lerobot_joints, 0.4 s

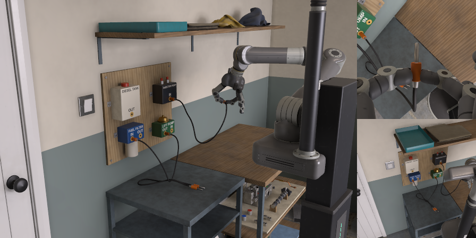R joints 97 67 116 132 129 -90 25, 491 -141 1190, 45 -9 -89, -64 -72 -25, 8, tips 0 -17 157, 30 98 176, 0 14 159, -30 95 177. Torso joints 848. Camera -529 1396 1600, 63 -73 -26, -76 -65 -1
{"j1.pos": 97.5, "j2.pos": 66.5, "j3.pos": 116.0, "j4.pos": 132.4, "j5.pos": 129.1, "j6.pos": -89.5, "j7.pos": 24.7, "grip.pos": 5, "thumb_x.pos": 0.0, "thumb_y.pos": -17.4, "thumb_z.pos": 156.9, "index_x.pos": 30.3, "index_y.pos": 97.6, "index_z.pos": 175.6, "middle_x.pos": 0.0, "middle_y.pos": 13.9, "middle_z.pos": 158.8, "ring_x.pos": -30.3, "ring_y.pos": 94.7, "ring_z.pos": 176.5, "t1.pos": 847.6}

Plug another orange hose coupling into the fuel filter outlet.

{"j1.pos": 90.0, "j2.pos": 74.4, "j3.pos": 118.9, "j4.pos": 128.7, "j5.pos": 128.7, "j6.pos": -91.5, "j7.pos": 5.3, "grip.pos": 0, "thumb_x.pos": 0.0, "thumb_y.pos": 0.8, "thumb_z.pos": 145.5, "index_x.pos": 30.3, "index_y.pos": 97.4, "index_z.pos": 175.7, "middle_x.pos": 0.0, "middle_y.pos": -14.3, "middle_z.pos": 140.0, "ring_x.pos": -30.3, "ring_y.pos": 95.4, "ring_z.pos": 175.9, "t1.pos": 846.8}
